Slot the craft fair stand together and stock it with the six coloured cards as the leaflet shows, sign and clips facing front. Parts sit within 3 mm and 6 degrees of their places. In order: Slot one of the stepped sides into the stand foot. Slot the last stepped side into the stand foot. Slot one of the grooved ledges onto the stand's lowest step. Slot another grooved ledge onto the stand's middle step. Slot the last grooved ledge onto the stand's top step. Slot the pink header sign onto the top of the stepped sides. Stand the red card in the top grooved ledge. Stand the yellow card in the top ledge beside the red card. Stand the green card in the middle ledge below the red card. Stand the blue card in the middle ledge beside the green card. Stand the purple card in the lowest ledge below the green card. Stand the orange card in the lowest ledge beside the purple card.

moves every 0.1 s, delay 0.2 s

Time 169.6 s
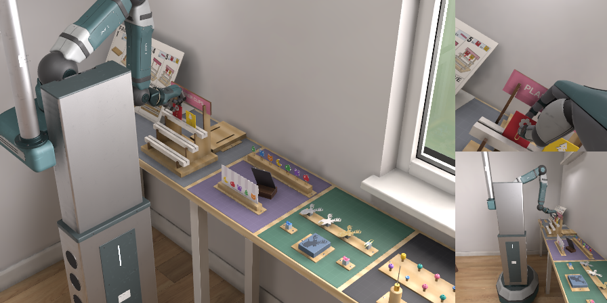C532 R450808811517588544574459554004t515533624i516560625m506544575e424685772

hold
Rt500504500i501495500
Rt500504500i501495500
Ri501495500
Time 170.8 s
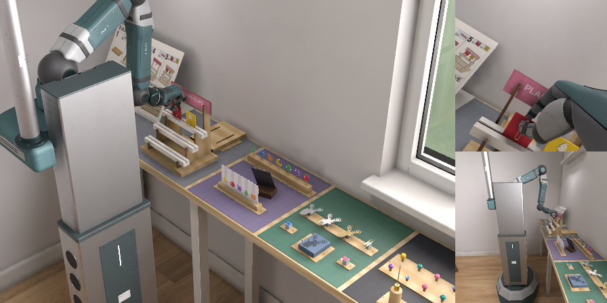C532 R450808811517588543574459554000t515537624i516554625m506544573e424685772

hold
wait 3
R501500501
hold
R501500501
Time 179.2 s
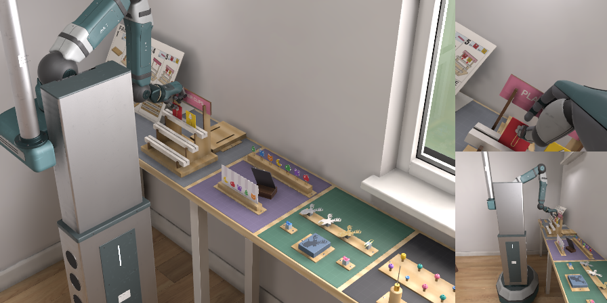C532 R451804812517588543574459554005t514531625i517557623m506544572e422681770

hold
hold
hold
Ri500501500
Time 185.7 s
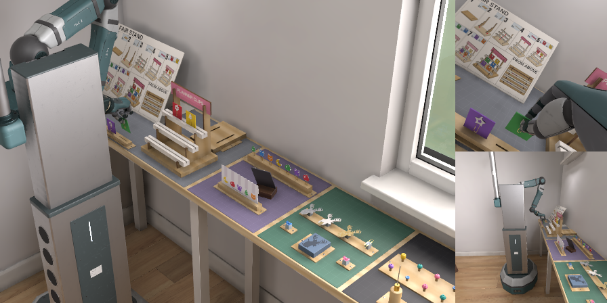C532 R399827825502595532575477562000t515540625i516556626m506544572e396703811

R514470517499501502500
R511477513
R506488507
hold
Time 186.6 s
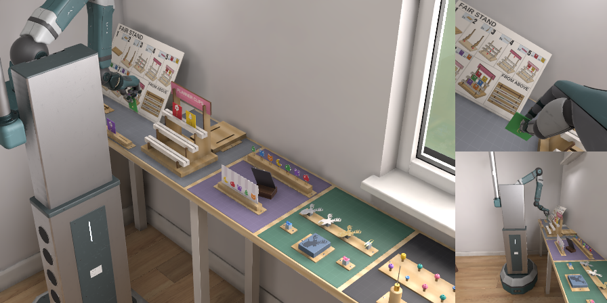C532 R406812834500595531577481561000t515540625i516556626m506544572e390680802

B463500500
B450500500
B441500500
B438500500
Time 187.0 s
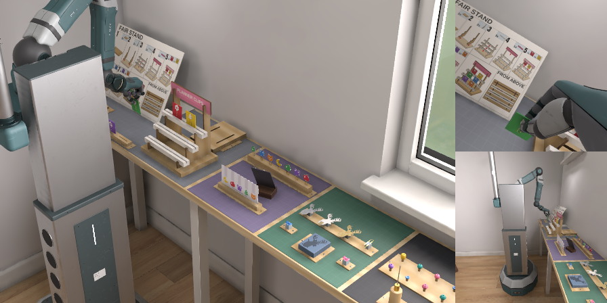C532 R411812829500595530577481561000t515540625i516556626m506544572e395680797

B440500500
B446500500
B457500500
B471500500
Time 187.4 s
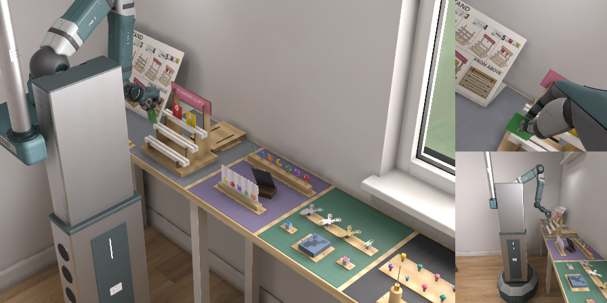C532 R430812808499595531577481561000t515540625i516556626m506544572e416680775

B487500500
hold
hold
hold
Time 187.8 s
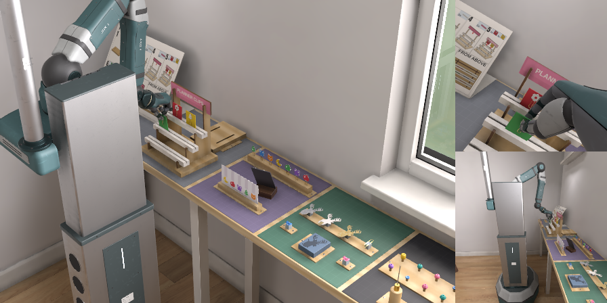C532 R437812800499595531577481561000t515540625i516556626m506544572e421680769

hold
hold
hold
R505504503499501501500
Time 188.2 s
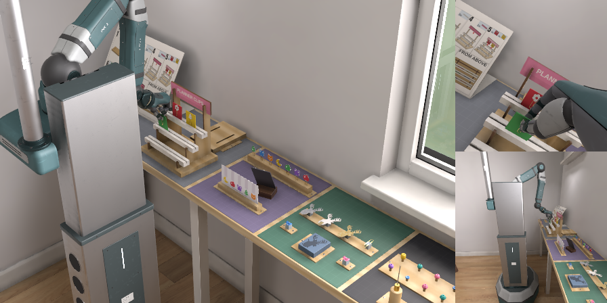C532 R437812801500595531577481561000t515540625i516556626m506544572e421680769

R510507505
R510508506499501501500
R507506504500501501500
R504503502
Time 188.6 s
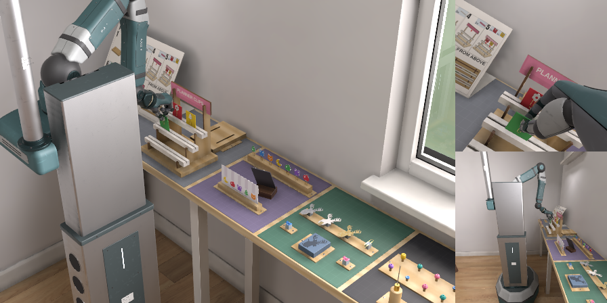C532 R439814802499595530578482560000t515540625i516556626m506544572e422681770

hold
R501500500500500500500
hold
hold
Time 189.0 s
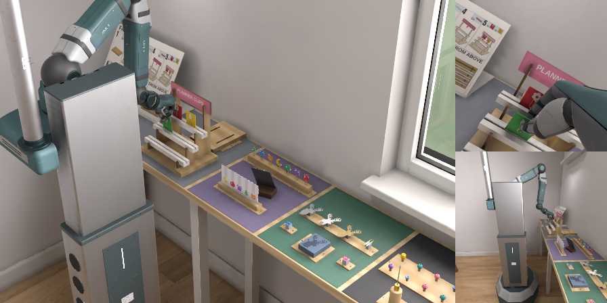C532 R441815803499595530578483559000t515540625i516556626m506544572e423682770

R500501500
R500502500
R500503500
R500503500
R500503500
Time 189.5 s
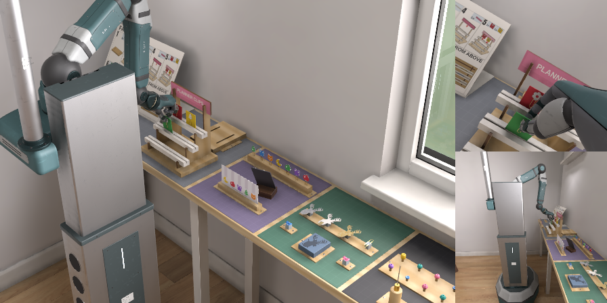C532 R441816803499595530578483559000t515540625i516556626m506544572e423683770

R500502500
hold
hold
R500501500
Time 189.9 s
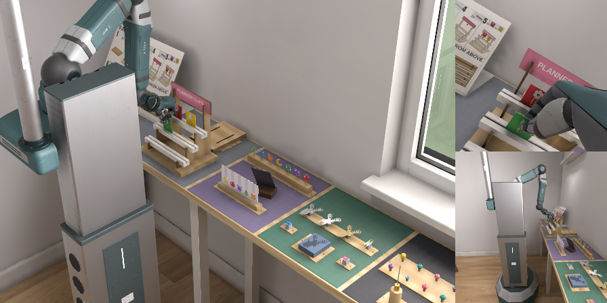C532 R441817803499595530578483559000t515540625i516556626m506544572e423684770

R500502500
R500503500
R500503500
R500503500503500498500
R500502500505500496500
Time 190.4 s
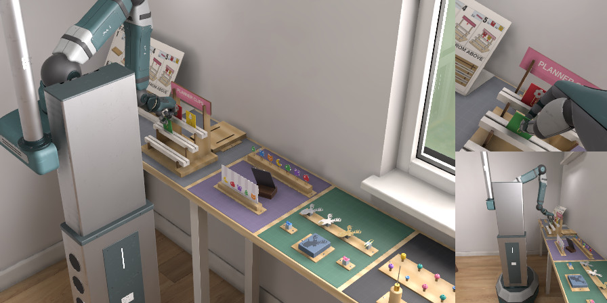C532 R441817803499595530578483560000t515540625i516556626m506544572e424685771

R501501501502500498500
R503501502497500502500
R503500503495500504500
R503500503495500504500
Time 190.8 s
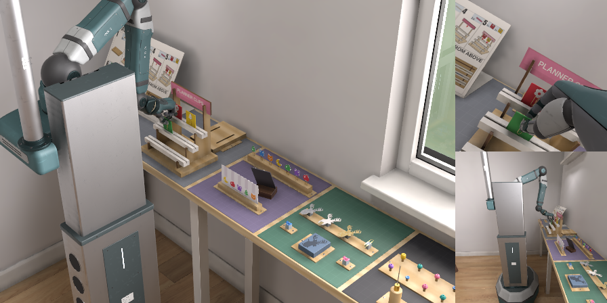C532 R441818804501595533578479559000t515540625i516556626m506544572e425688772

R502500502497500503500
R502500501498500502500
R501500501
hold
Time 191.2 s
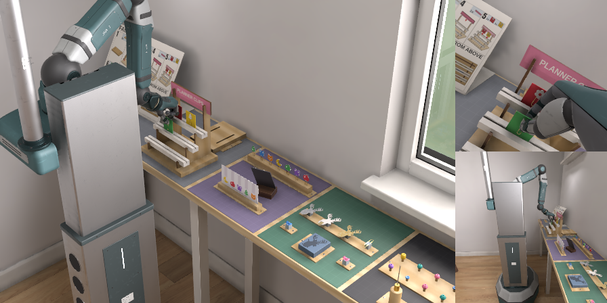C532 R442818804497596527579486560000t515540625i516556626m506544572e424684771

hold
hold
Rt501499500i500501500
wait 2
Ri500501500
hold
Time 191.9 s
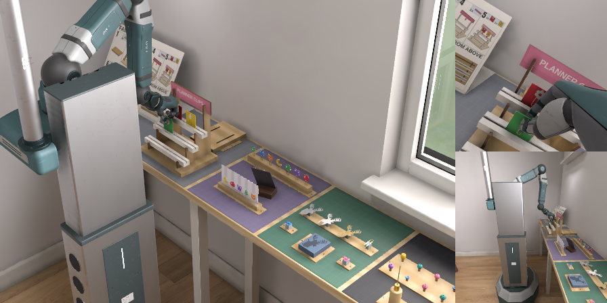C532 R442818805496596526579487560000t515539625i516557626m506544572e423684770

Rt500499500
hold
Ri500501500
hold
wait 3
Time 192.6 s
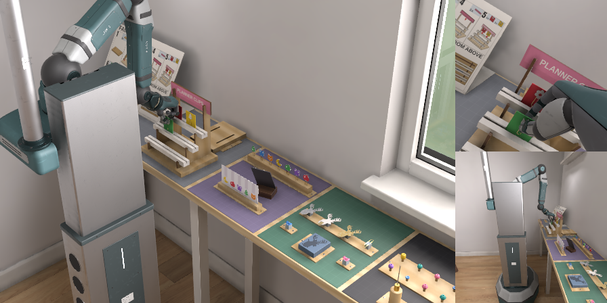C532 R442818805496596526579487560000t516538625i516558626m506544572e423684770

Ri500501500
hold
hold
hold
hold
Ri500501500
hold
hold
hold
hold
Ri500501500
hold
hold
hold
hold
Ri500501500
hold
hold
hold
hold
Ri500501500
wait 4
Ri500501500
hold
hold
R499500499
R498499498
R498497498i500501500
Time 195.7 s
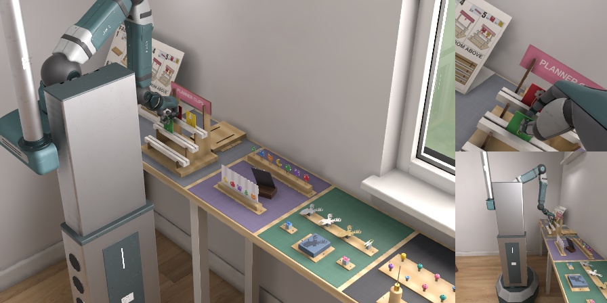C532 R442818805496596526579487560000t516538625i516562625m506544572e423684770

R499494499
R500491500
R500489500
R498486499
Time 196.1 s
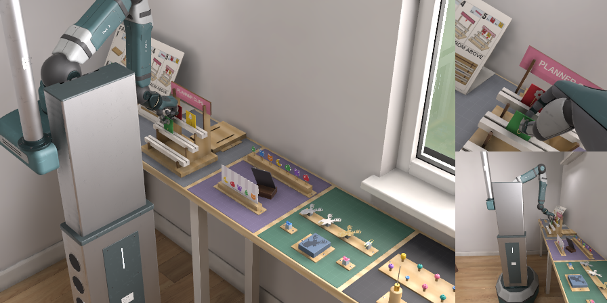C532 R442817804496596527579487560000t516538625i516563625m506544572e423683770

R496484497i500501500
R496489497
hold
R500500500
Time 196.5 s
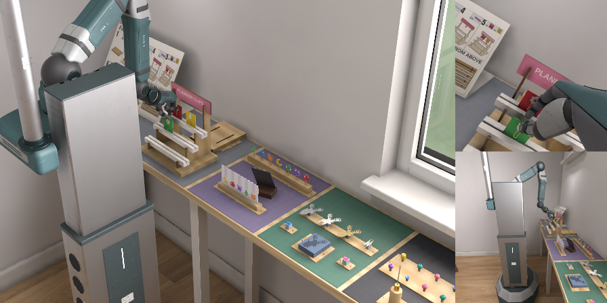C532 R441811804496596527579487560000t516538625i516563625m506544572e421677767

hold
R498500500t500491500i499500500m500500502
R489503501501499501500
R478507502503498502500
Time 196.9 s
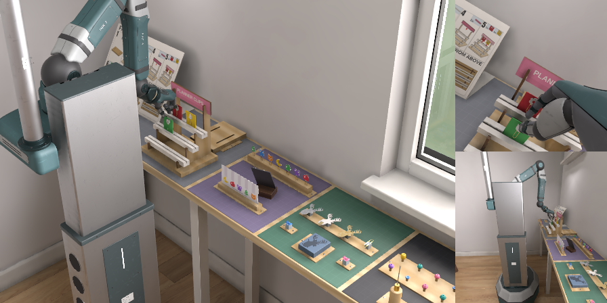C532 R441810803496596527579487560001t516538625i516564625m506544572e420676767

R469512504505498503500
R463517505506497504500
R462524505507497505500
R463529505507498505500
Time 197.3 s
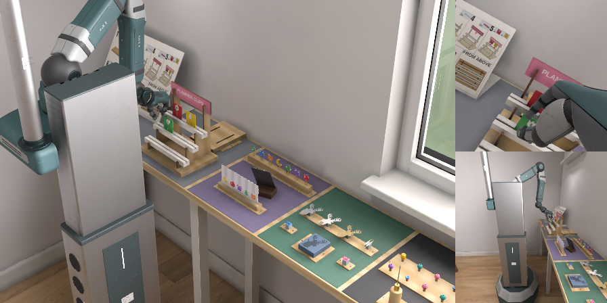C532 R431814804492595531578486561010t515530625i516564625m506544574e417682774

R468530504506498505500
R474528504505498504500
R480523503504499503500
R484517502503499503500
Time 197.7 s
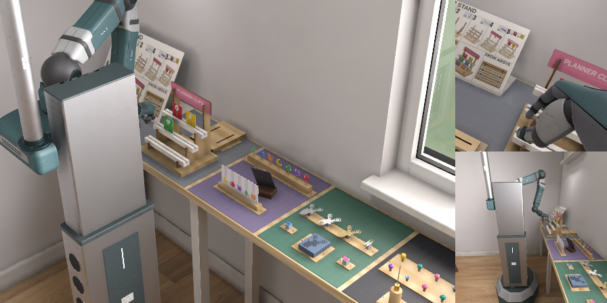C532 R418824806486592538577486562010t515529625i516564625m506544574e414694782

R490510501502500502500
hold
hold
hold
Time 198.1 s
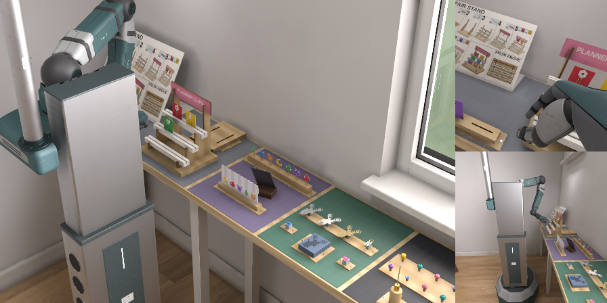C532 R412831807482589542577486563010t515529625i516564625m506544574e411705787

B502500500
B509500500
B520500500
B531500500
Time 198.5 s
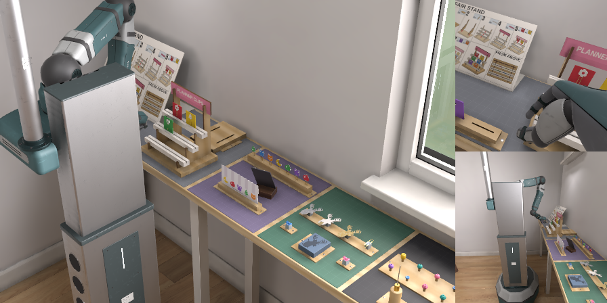C532 R411831807482589542577486562010t515529625i516564625m506544574e411705788

B540500500
B549500500
B556500500
B563500500
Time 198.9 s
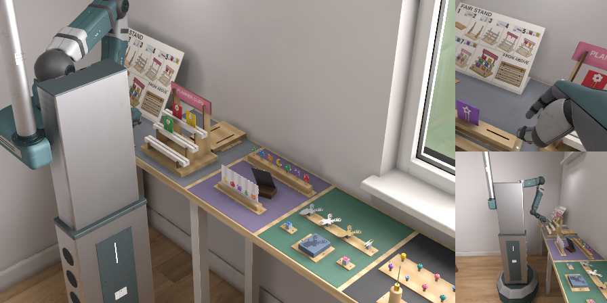C532 R402831817482589542577486563010t515529625i516564625m506544574e400705799

B568500500
B571500500
B572500500
B572500500
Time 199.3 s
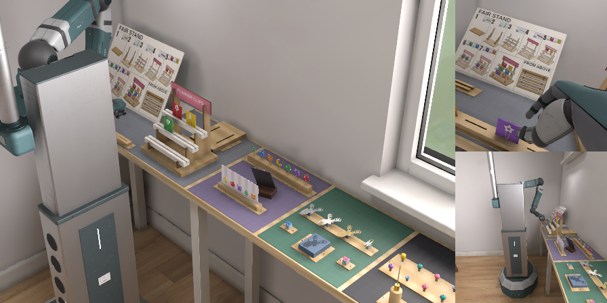C532 R384831836482589542577486563010t515529625i516564625m506544574e381705819

B570500500
B565500500
B561500500
B554500500
